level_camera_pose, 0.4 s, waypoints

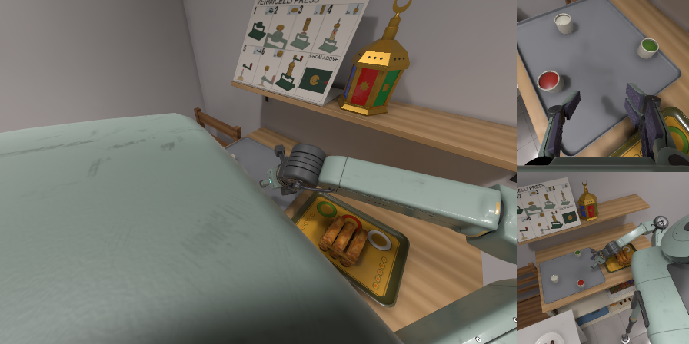R 55 410 398, -13 79 60, 97 -3 25, 74. Base. Head 58 42. Camera 516, 0 67 74, 100 0 0
R514602350487579560597497525074 B500500500 E500500

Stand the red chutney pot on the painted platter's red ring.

R478610354502585553600500497074
